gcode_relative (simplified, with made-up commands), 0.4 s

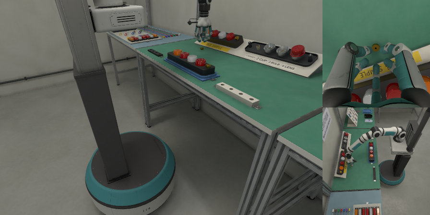R 706 254 872, 0 0 -100, 97 24 0, 38, tips 0 -27 146, 25 -9 147, 15 22 146, -16 22 147, -26 -8 146. Base. Camera -92 -882 1167, 31 79 -53, 92 -40 -6

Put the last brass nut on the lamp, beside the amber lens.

G91 G1 X-0.6 Y-1.3 Z-39.9 A0.0 B0.0 C0.0 S37.6
